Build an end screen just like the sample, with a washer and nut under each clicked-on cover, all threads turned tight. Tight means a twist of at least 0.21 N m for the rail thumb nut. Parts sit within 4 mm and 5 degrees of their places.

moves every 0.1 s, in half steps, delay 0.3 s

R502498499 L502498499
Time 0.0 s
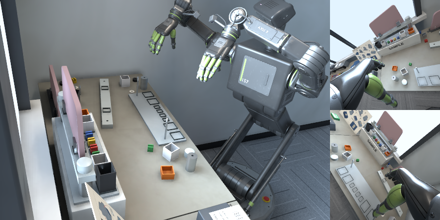C533 R514639594500600499430499428096t515488623i521606624m504606625r487607622l472604602e540624680 L555630524500600500570500572096t515512623i521394624m504394625r487393622l472396602e632598494

hold
Li501500500r500511501l500502501
Li502500500m501500500r500542494l502524507
Li502500500m502500500r502564467l506554496
Lr503551448l507561468
Lr502524456l504538454
Lr501504479l502512463
Ll500500483
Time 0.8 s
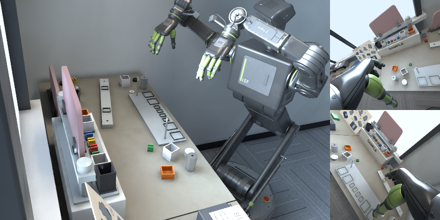C533 R514639594500600499430499428096t515488623i521606624m504606625r487607622l472604602e539624680 L555631524500600500570500572096t515512623i523395624m505394625r488437614l474422609e632598494

Lt500499500i501501500m500501500r500499495l501500494
L497516495t500488501i501515501m500512500
L486542488
L472572477500502500500t500486501i500513500m500512500
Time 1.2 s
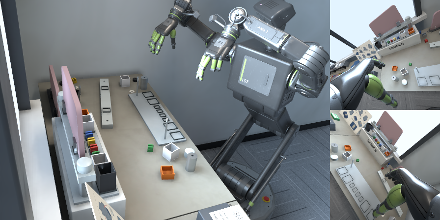C533 R514639594500600499430499428096t515488623i521606624m504606625r487607622l472604602e539624680 L555630524500600500570500572096t515512623i523395624m506394625r490461570l479461561e632598494

L459598471500504500500t500488500m500512500
L454616465t500494500i500505500m500510500e473558481
L451620464500502500500t500494500i500505500m500505500e470560485
L452618466501504502500t500494500m500502500e470564488
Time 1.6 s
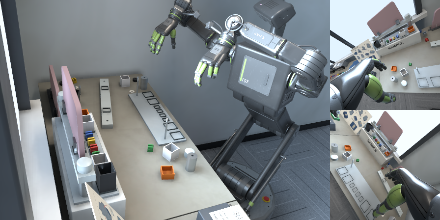C533 R514639594500600499430499428096t515488623i521606624m504606625r487607622l472604602e539624680 L552639522500600500570500571077t515500624i524410625m506406625r490460566l479461559e630603492

L454618465t501479499i499510500m500508499r500500497l500499498e469568491
L454620465498502501500t500493500i500505500m500505499r500500499l500499500e470568497
L455618467498504501500t500504500i500499500m501500500l500500501e469568502
L462608471r500500501
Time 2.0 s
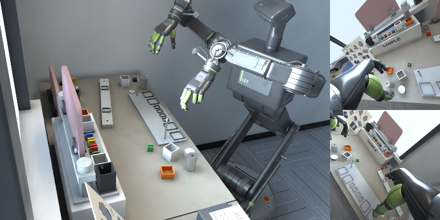C533 R514639594500600499430499428096t515488623i521606624m504606625r487607622l472604602e539624680 L540668513501600501572499569059t515489624i524416625m506415625r490460566l479461559e622620487

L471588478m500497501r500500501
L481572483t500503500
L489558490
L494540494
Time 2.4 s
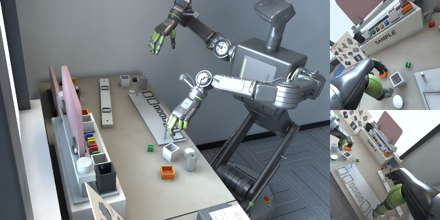C533 R514639594500600499430499428096t515488623i521606624m504606625r487607622l472604602e539624680 L531690507501600500574499568055t515487624i524418625m507418625r490460565l479461560e617631488

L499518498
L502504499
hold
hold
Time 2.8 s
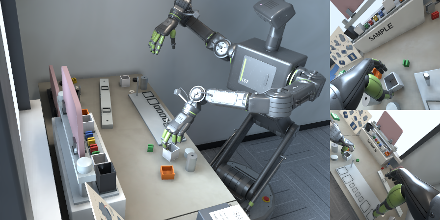C533 R514639594500600499430499428096t515488623i521606624m504606625r487607622l472604602e539624680 L527704505501600500573499568058t515490624i524417625m506416626r490460566l479461560e615640489

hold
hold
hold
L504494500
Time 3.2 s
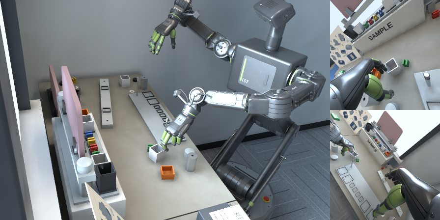C533 R514639594500600499430499428096t515488623i521606624m504606625r487607622l472604602e539624680 L527704505500600500573500568058t515490625i524417625m506416626r490460566l479461560e615640489

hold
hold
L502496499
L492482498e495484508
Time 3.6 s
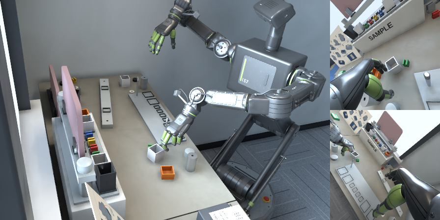C533 R514639594500600499430499428096t515488623i521606624m504606625r487607622l472604602e539624680 L528704505500600500573500568058t515490625i524417625m506416626r490460566l479461560e615640489

L478468494500502500500
L451476492
L430496488500504500500
L438512490e460546542
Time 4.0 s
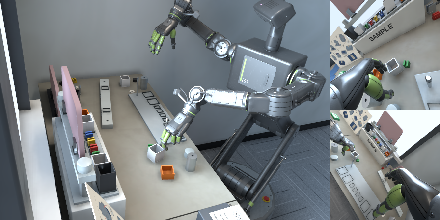C533 R514639594500600499430499428096t515488623i521606624m504606625r487607622l472604602e539624680 L525701504500600500574500568058t515490625i524417625m506416626r490460566l479461560e614637490

L461520493e478550529
L483518494e485536518
L495506496e493522509
hold
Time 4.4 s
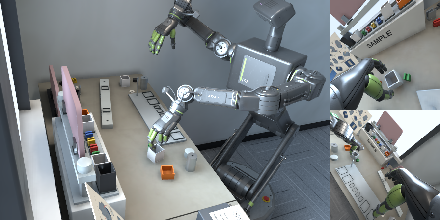C533 R513639594500600499430499428096t515488623i521606624m504606625r487607622l472604602e539624680 L513703502501600501575499566058t515490625i524417625m506416626r490460566l479461560e606645498

hold
hold
hold
hold
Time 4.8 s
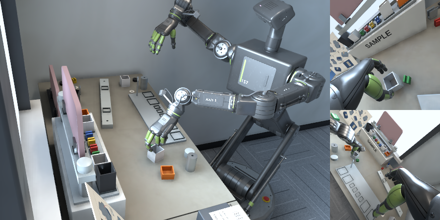C533 R514639594500600499430499428096t515488623i521606624m504606625r487607622l472604602e540624680 L512703502501600500575499566058t515490625i524417625m506416626r490460566l479461560e605647499

L503514501e499518503
L501530502t500495500i500505500m500505500e497534507
L501540502e498536508
L503534501498500501500t500495500i500505500m500505500
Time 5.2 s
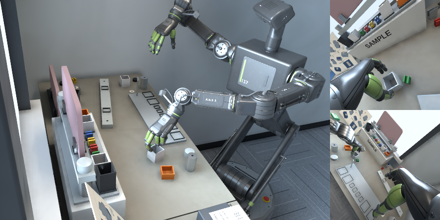C533 R514639594500600499430499428096t515488623i521606624m504606625r487607622l472604602e540624680 L512705502500600500575500566058t515490625i524417625m506416626r490460566l479461560e605649499

L503520501t500496500i500505500m500506500
L503508501t500496500i500505500m500506500
Lt500496500i500505500m500506500
Li500501500m500502499
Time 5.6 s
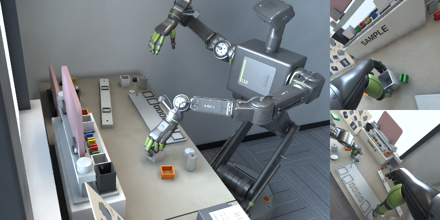C533 R514639594500600499430499428096t515488623i521606624m504606625r487607622l472604602e540624680 L511712502500600500575500566048t515485625i524422625m506422626r490460566l479461560e605654500

Lt501487498i499504499m500505498r500500498l500499498
Lt501479496i499508499m500508497r500500497l501500497
Lt501478495i499509498m500510497l501500497
Lt501477495i499511498m500512497r500500497l501500497
L503494498i499512498r500500497
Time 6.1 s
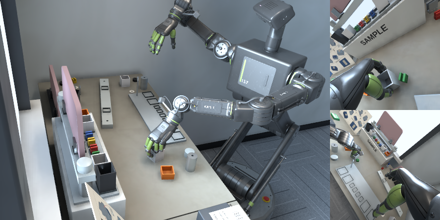C533 R514639594500600499430499428096t515488623i521606624m504606625r487607622l472604602e540624680 L511712502500600500575500566044t515484625i524425625m506425625r490460565l479461559e605655500

L503470498l500500498
L502438499r500500497l500500498
L501404502
Re498506501 L503382505i499511498r500499497l500499498e501438497
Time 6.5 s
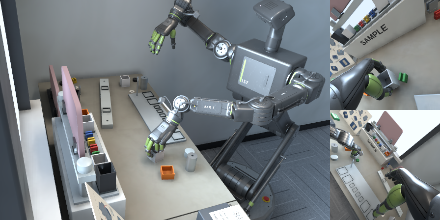C533 R514639594500600499430499428096t515488623i521606624m504606625r487607622l472604602e540624680 L512712502500600500575500566043t515483624i524425625m506425625r490460562l479461556e605655500

L508374518e499432503
L515380540500502500500e500434507
L525410574500512500500r500499498l500499498e502452503
L533444603500522500500e505466501
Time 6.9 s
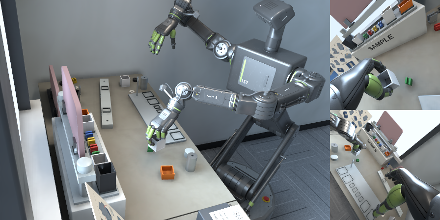C533 R514639594500600499430499428096t515488623i521606624m504606625r487607622l472604602e540624680 L512691502500600499575500566043t515483624i524425625m506425625r490460558l479460553e606642499

L539472616502526499500
L540492623502524499500t502478495r499498499l500499500
L540502625500524500500e487486522
L540514623500524500500e486476527
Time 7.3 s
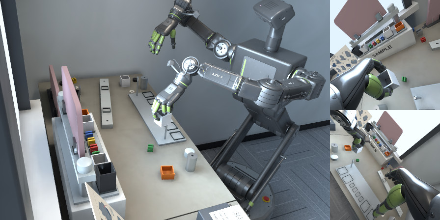C533 R514639594500600499430499428096t515488623i521606624m504606625r487607622l472604602e540624680 L517674520500600499582501558043t515483624i524425625m506425625r490458556l478459551e607634499

L537544606502520499500e481496527
L530576587502516499500e478538522
L519604552502510499500e480568514
L509614523e485594506
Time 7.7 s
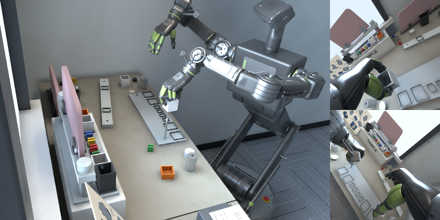C533 R514639594500600499430499428096t515488623i521606624m504606625r487607622l472604602e540624680 L524675543500600499590501544043t515483624i524425625m506425625r490457556l478458551e605631502

L503600505e494598506
L503574501e502584503
L502538499e501554506
L502514499e502528503
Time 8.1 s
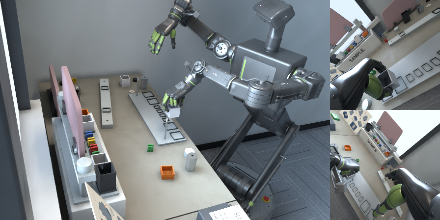C533 R514639594500600499430499428096t515488623i521606624m504606625r487607622l472604602e540624680 L528699556500600500593500537043t515483624i524425625m506425625r490457556l478458551e601649505

hold
hold
hold
hold
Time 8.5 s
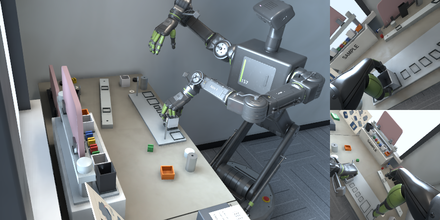C533 R514639594500600499430499428096t515488623i521606624m504606625r487607622l472604602e540624680 L528707556500600500593500537043t515483624i524425625m506425625r490457556l478458551e602657506

L502500499
L502508499
L502514499
L502512499
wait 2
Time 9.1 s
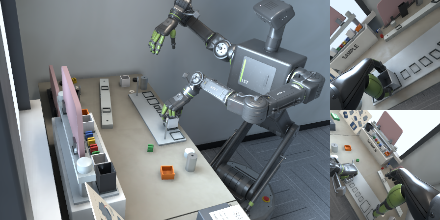C533 R514639594500600499430499428096t515488623i521606624m504606625r487607622l472604602e540624680 L528708556500600500593500537043t515483624i524425625m506425625r490457556l478458551e602657506

L503498501
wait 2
Lt501489498i500506499m500506498
Lt500501500i500501500m500501500
Lt500502500i500498500m500498500
Lt500504500i500496500m500496500
Lt500506500i500493500m500492500r500501502l500501501
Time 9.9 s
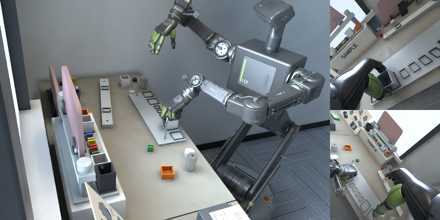C533 R514639594500600499430499428096t515488623i521606624m504606625r487607622l472604602e540624680 L528709556500600500593500537044t516484624i524425625m507425625r490457556l478458551e602658506

Lt500505500i500494500r501503503l501502505
Lt500502500m500496500r500501505l500501503
Li500499500r500501503l501502505
L502482499r500499504l501501504
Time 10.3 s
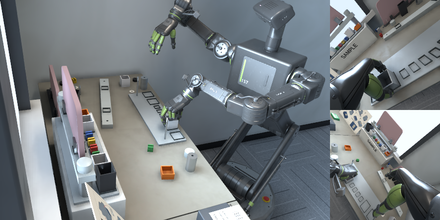C533 R514639594500600499430499428096t515488623i521606624m504606625r487607622l472604602e540624680 L528709556500600500593500537057t515489624i524418625m507418625r490458558l478459553e602658506

L502454499r500499504
L505422488t500497500i500501500m500501500r500501505l500500503
L509398469498500501500t500490499i499505500m500505499r500501502l501500500e509440476
Re498506501 L519404438t500496500i500502500m500502500r500501502l500500501e526422454
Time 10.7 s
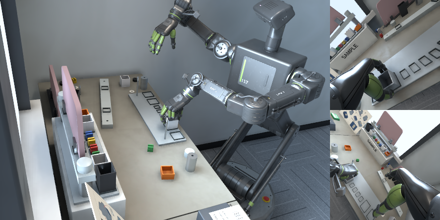C533 R514639594500600499430499428096t515488623i521606624m504606625r487607622l472604602e540624680 L528705556500600500593500537058t515489624i524417625m507417625r490458563l479461558e602656505

L531432403t500489499i499506500m500506499r500500498l500500499e549440434
L537464378t499503500i500501500m500501500r500500501l500500501e570476419
L539486370502500499500e579500421
L539498370e581516429
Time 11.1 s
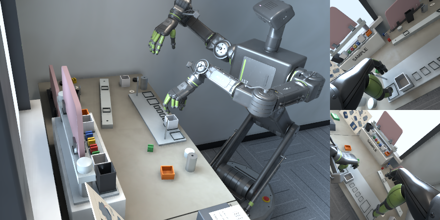C533 R514639594500600499430499428096t515488623i521606624m504606625r487607622l472604602e540624680 L531688546499600499593501537048t516483624i524420625m507420625r490460565l479461559e605646500

L538500373e583518439
L538504373500498500500e581516448
L537512378
L533522395
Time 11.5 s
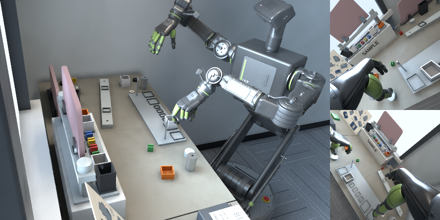C533 R514639594500600499430499428096t515488623i521606624m504606625r487607622l472604602e540624680 L540685515500600500593500537049t515485624i523421625m507421625r490460566l479461560e626645480

L526534422
L515544451
L510550473
L505542488
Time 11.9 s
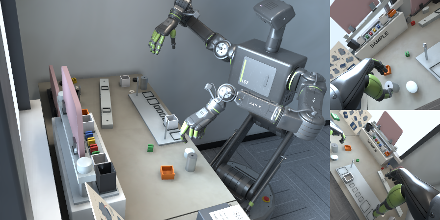C533 R514639594500600499430499428096t515488623i521606624m504606625r487607622l472604602e540624680 L546690493500600500592500538050t515486624i523421625m507421625r490460566l479461560e641649472

L504522495
L503504498
hold
hold
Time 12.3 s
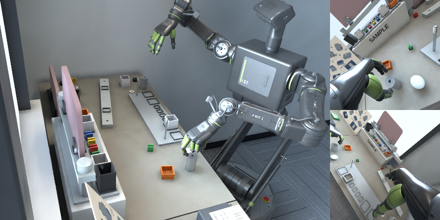C533 R514639594500600499430499428096t515488623i521606624m504606625r487607622l472604602e540624680 L547699489500600500592500538050t515486624i523421625m507421625r490460566l479461560e643654472

L503514501
L501528502499500498500t500495500i500505500m500504500
L501536502
L502532499i500505500m500504500e503510501
L503520501t500496500i500505500m500504500
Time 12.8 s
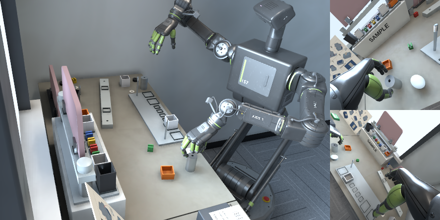C533 R514639594500600499430499428096t515488623i521606624m504606625r487607622l472604602e540624680 L547701489500600500592500538049t515486624i523421625m507421625r490460566l479461560e643656472

L502506499i500505500m500504500
Lt500497500i500505500m500504500
Lt500501500i500501500m500504500
Lm500504501
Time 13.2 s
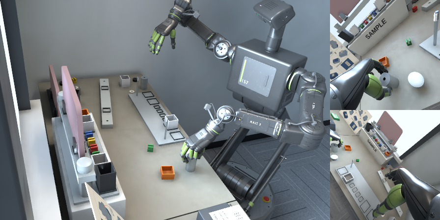C533 R514639594500600499430499428096t515488623i521606624m504606625r487607622l472604602e540624680 L547707489501600500592500538038t515480624i523428625m507427625r490460566l479461560e643657472

Lm500504500
L503500501t501493499i500504499m500501499l500500499
Lt502482497i499509498m500505497r500500497l500500498
Lt502474494i499512497m499509496l501500497
